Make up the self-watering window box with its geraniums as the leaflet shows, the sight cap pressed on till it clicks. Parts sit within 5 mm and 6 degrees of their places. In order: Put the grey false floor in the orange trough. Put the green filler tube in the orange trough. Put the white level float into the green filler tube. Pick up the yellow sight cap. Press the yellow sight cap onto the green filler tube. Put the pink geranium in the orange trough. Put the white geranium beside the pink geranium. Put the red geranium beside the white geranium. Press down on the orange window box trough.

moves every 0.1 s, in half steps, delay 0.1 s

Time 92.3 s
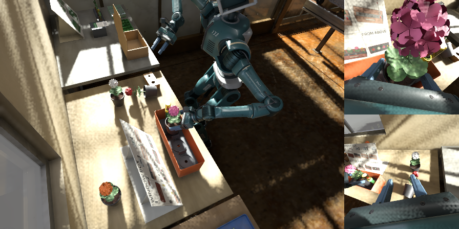C553 R485679493445556438425500566046e514622599 L510725405423561517521500598089e627681401

L500518502
L502516500
L500514500e497490495
L500508500e497490495
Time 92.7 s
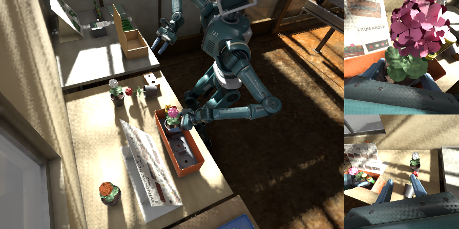C553 R485679493445556438425500566046e514622599 L509730406423562516521501598089e625681401

Le498494498
hold
hold
R500486500 L502502500
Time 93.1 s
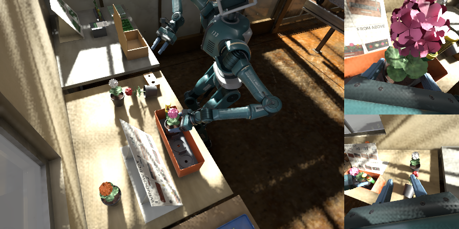C553 R485679493445556438425500566046e514622599 L509731406423561517521501598089e625680400

R500470500 L502500500500500500510
R502452500 L502500500500500500508
R502438500e529464507 L502498498
R500424500e535460508 L513488496
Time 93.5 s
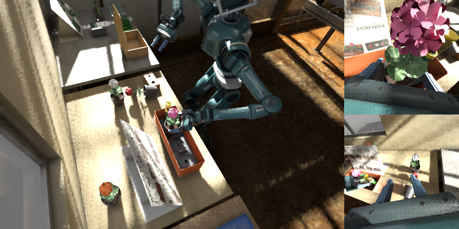C553 R485671493445556438425500566046e518617600 L509731406423561517521501598097e625680400

R500418500e533466508 L525476494
R502426500e527476507 L542460491
R500438500 L550448491500500500513
R500456500 L537438496e538504529
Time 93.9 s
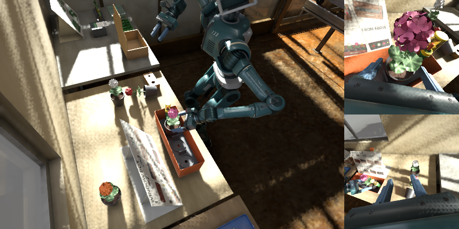C553 R485654493445556438425500566046e524611602 L517724404423561516521501598097e635681407

R500472500 L511430504e514500511
R500486500 L469434517e477490480
R500496500 L430444528
L411448533
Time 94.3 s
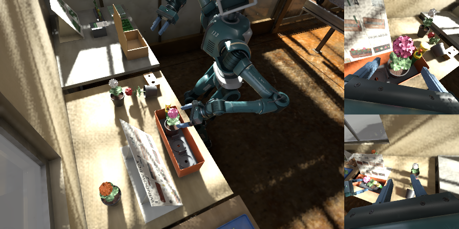C553 R485648493445556438425500566046e525611602 L515710407423561516521501598110e630679403

L409450535
L412450535
L413450533500500502500
L413450533
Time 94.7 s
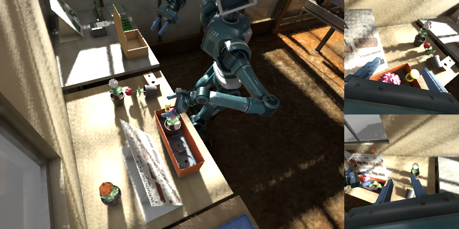C553 R485649493445556438425500566046e525611602 L495699414423561516521501598110e609671393

L411450533
L412454535
L412460539500500502500
L411482545
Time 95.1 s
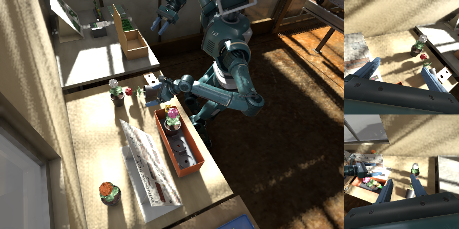C553 R485649493445556438425500566046e525611602 L478689421423561516521501598110e592665390

L416508552e404468513
L427536558
L441556559500500502500
L451574556
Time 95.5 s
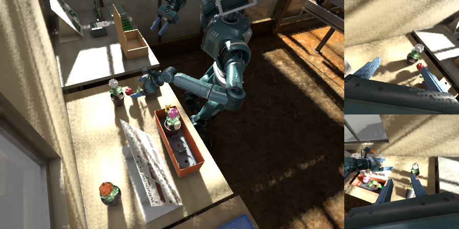C553 R485649493445556438425500566046e525611602 L460690433422561516521501598110e571658392

L456580555
L458582555
L457582557500502502500e431524532
L458582555
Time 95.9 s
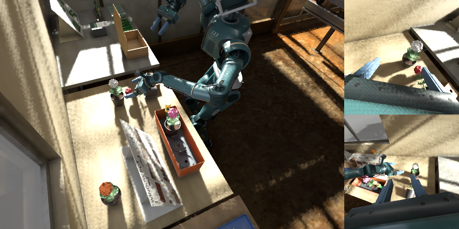C553 R485649493445556438425500566046e525611602 L447709447422560517521501598110e551662400

L458580553
L463572548
L468562543
L477544528
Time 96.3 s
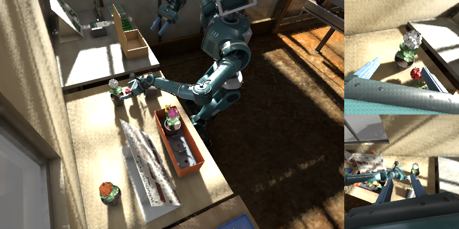C553 R485649493445556438425500566046e525611602 L438725459422560517522501598110e539672408

L487530518
L495514507
L498504502
Le498494502
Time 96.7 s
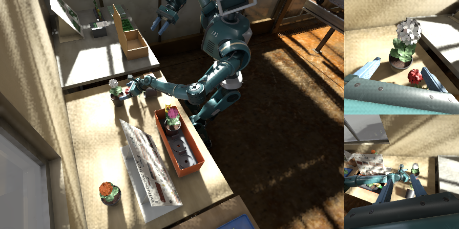C553 R485649493445556438425500566046e525611602 L435730463421560517522501598110e536674411

L500502500
hold
hold
L487510502
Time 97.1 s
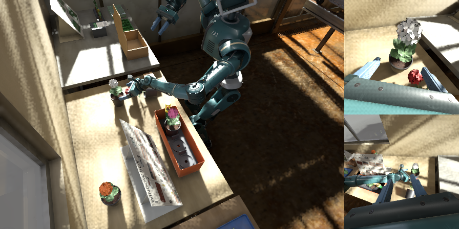C553 R485649493445556438425500566046e525611602 L435730463421560517522501598110e536674411

L475520506
L462530507500498500500
L454534508
L458530509
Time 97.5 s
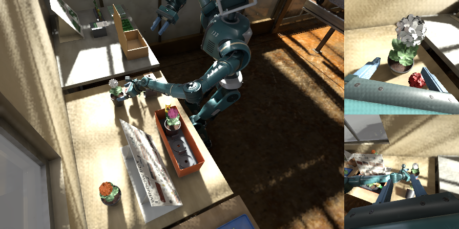C553 R485649493445556438425500566046e525611602 L429735464421560517521501598110e530677418

L466526506
L477516504500500502500
L485510503
L492506501
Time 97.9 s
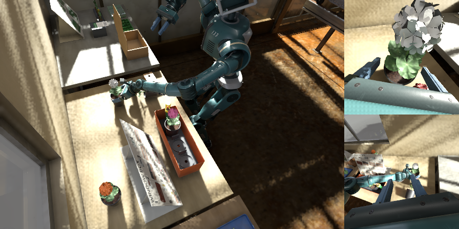C553 R485649493445556438425500566046e525611602 L422740465421559517521501598110e527680424

hold
hold
L500498500500500500460
L500500500500500500460
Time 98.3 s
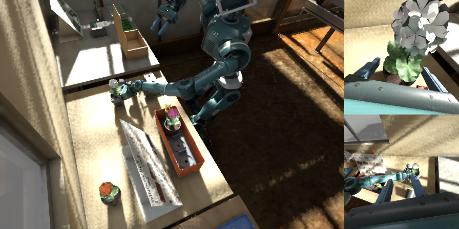C553 R485649493445556438425500566046e525611602 L421741465421559517521501598110e526680424

L500500500500500500460e498492502
L500500500500500500460
L498498500500500500460
L500498500500500500490
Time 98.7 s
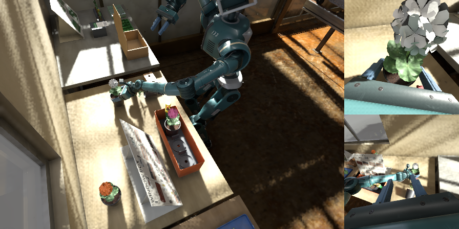C553 R485649493445556438425500566046e525611602 L421741465421559517521501598089e526679424

L500498500500500500490
L500498500500500500490
hold
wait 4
L502482498
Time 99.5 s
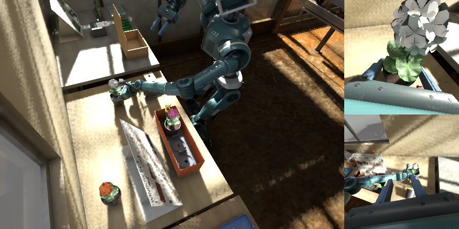C553 R485649493445556438425500566046e525611602 L421741465421559517521501598089e526679424

L507462495
L520444481
L536438468
L553438455
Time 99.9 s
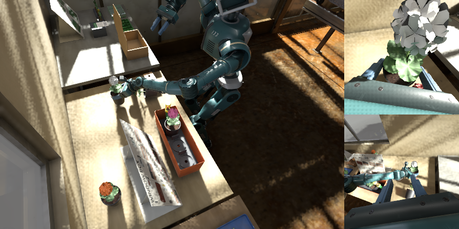C553 R485649493445556438425500566046e525611602 L424732463421559516521501598089e528675420

L564440446e563458434
L567440441e570458435
L567440441e575462444
L569442441e582468448
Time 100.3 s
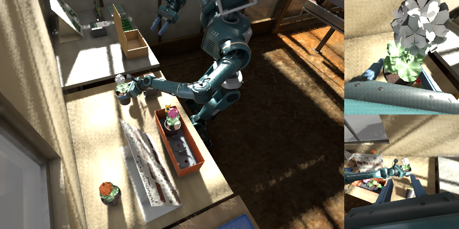C553 R485649493445556438425500566046e525610602 L438718451421559516521501598089e542666406

L569442443e585472454
L567442441e586478460
L567440443502498500500
L567440441
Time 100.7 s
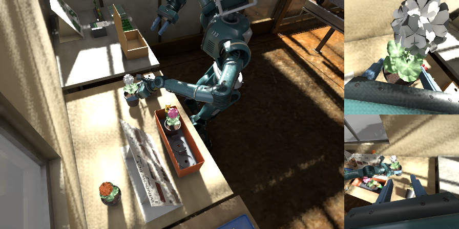C553 R485649493445556438425500566046e525611602 L455704436421559516521501598089e565659394

L567442441500500500500
L567440443
L567440441
L565440441
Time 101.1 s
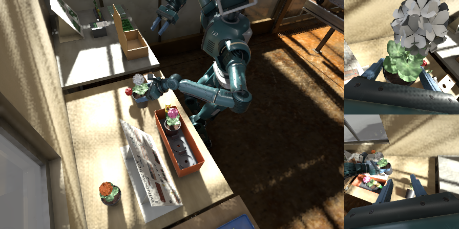C553 R485649493445556438425500566046e525611602 L470691423421559516521501598089e585662390

L565440441
L567440441
L567440441
L567440441
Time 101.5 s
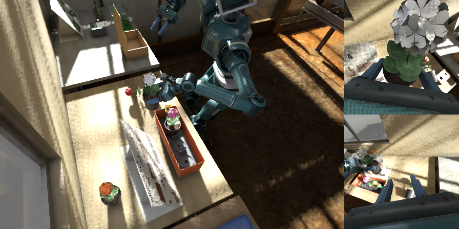C553 R485649493445556438425500566046e525611602 L485678410421559516521501598089e600668391

L567440441e539530509
L568442439
L568450439
L572476436
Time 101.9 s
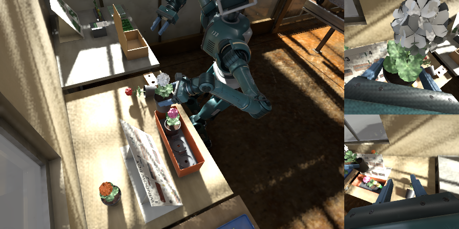C553 R485649493445556438425500566046e525611602 L501666397421559516521501598089e608673392

L572510438
L555554453e547544523
L536586468e548546527
L527598476e546540528
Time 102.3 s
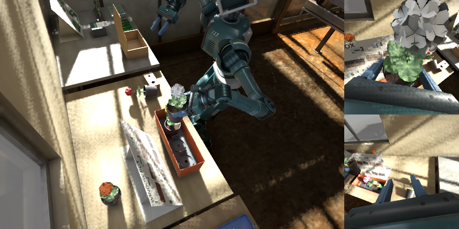C553 R485649493445556438425500566046e525611602 L513676387421559516521501598089e618682397

L524602482e542532528
L523602484e539532529
L521600485498500500500e532530528
L516592489e524524523
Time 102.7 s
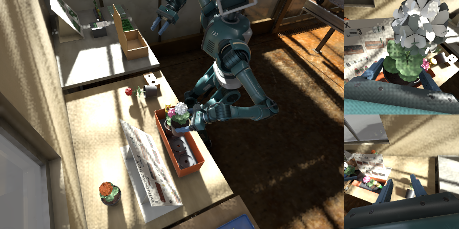C553 R485649493445556438425500566046e525611602 L517699383421559516521502598089e626690404

L512582492e517520517
L507576495e512518514
L504568499e506516511
L502550500e505512509
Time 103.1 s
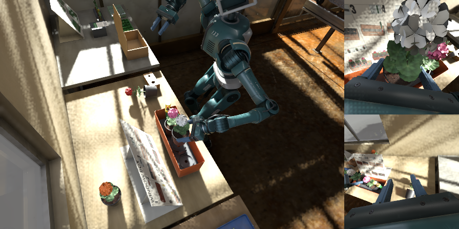C553 R485649493445556438425500566046e525611602 L519714382421559516521502598089e629693406

L502532500
L502516500
L500506500
L500500500
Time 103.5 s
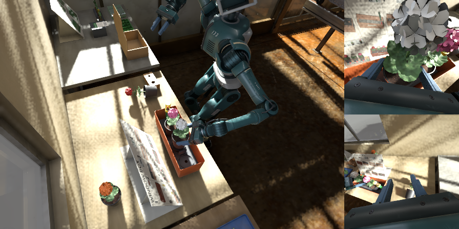C553 R485649493445556438425500566046e525611602 L519721381421559516521502598089e629695408

hold
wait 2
L501512504
L501526508
L501530508
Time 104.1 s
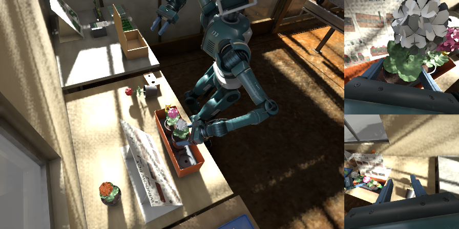C553 R485649493445556438425500566046e525611602 L519723382421559516521502598089e629695408

L501528506
L502524502
L502518500e497510504
L500516500e497510504
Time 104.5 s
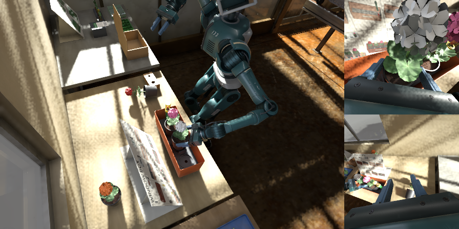C553 R485649493445556438425500566046e525611602 L519728383421559516521502598089e630696409

L500514500e498506502
Le498502500
hold
L502502500500500498500
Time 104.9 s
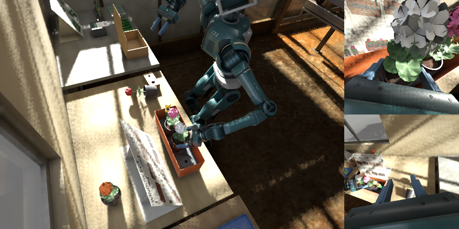C553 R485649493445556438425500566046e525611602 L519731383421559516521502598089e629697409

hold
L500502500500500500510
L500502500500500500508
hold
hold
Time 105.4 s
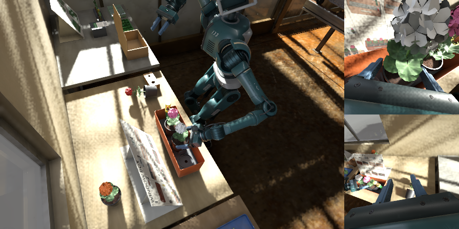C553 R485649493445556438425500566046e525611602 L519731383421559516521501598097e629698409

L502498500
L513490498
L525478494
L540464491
L552452491500500498513e529498521
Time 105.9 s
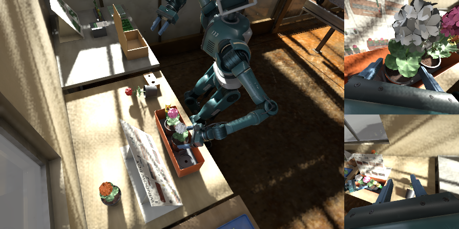C553 R485649493445556438425500566046e525611602 L522729382421559516521502598097e631697410

L553444497
L548438506501498496500
L529430530502496488500
L507426552501496484500e510460492
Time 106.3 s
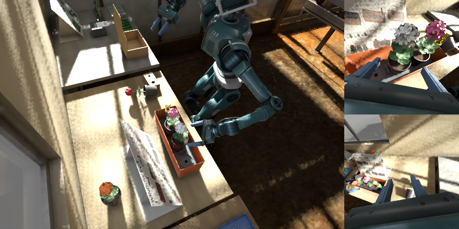C553 R485649493445556438425500566046e525611602 L534717382422561515520501598110e639695415

L495426564501496482500e499464484
L492426568502494480500e490460476
L490428569502494478500e478458466
L485432571502494478500e465458457
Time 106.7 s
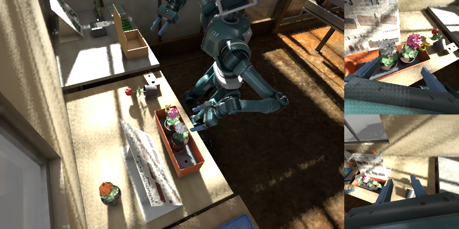C553 R485649493445556438425500566046e525611602 L534700395431571512516498599110e639686412

L478440575502494478500e446454450
L470450578500494476500e421448441
L461464580501492472500e400448435
L453478581503490472500
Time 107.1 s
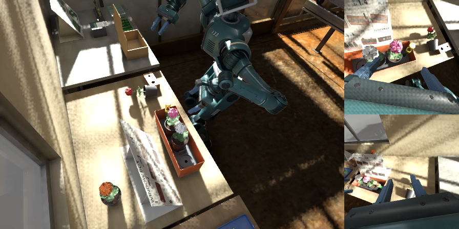C553 R485649493445556438425500566046e525610602 L530687412444583509510496599110e627675401

L445490582503492470500
L441500579501492470500
L439502581501490472500
L439502581501490472500e344460507
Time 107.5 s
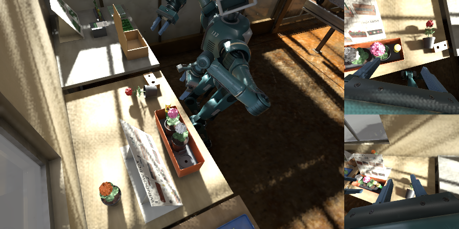C553 R485649493445556438425500566046e525611602 L519684429464593507502493600110e597664390

L441502579501492472500e356460523
L442502577501492472500
L440510577501492472500
L438516574501492472500
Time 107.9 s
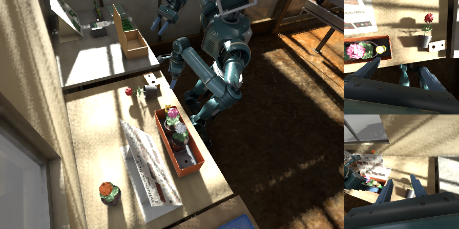C553 R485649493445556438425500566046e525611602 L504685449488599505492494599110e557655397

L437528570501492474500
L439544560500492478500
L439560548501494482500
L440568538501496484500
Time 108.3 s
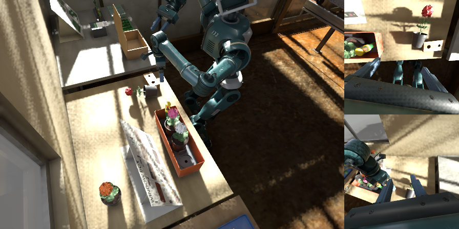C553 R485649493445556438425500566046e525611602 L491691462506600505485496599110e540655408

L443576533500496486500
L444580531500496488500
L444580527500496488500
L444580527500496488500
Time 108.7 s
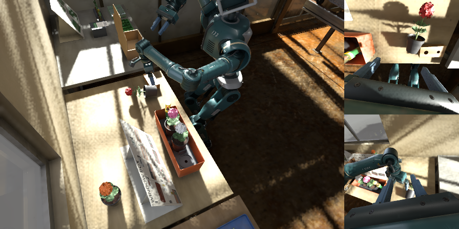C553 R485649493445556438425500566046e525611602 L477709472520598506481498598110e524663424

L444580527500496488500
L444578527500496488500
L449568523502496490500
L456560519501496492500
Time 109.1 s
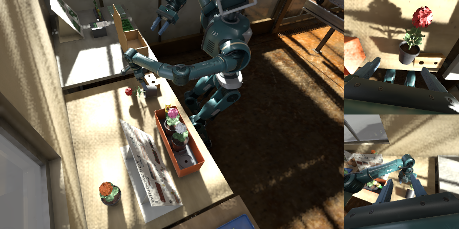C553 R485649493445556438425500566046e525611602 L466724477530595507478500597110e517669439

L467542512499498494500
L480526509
L489512502
L494506497
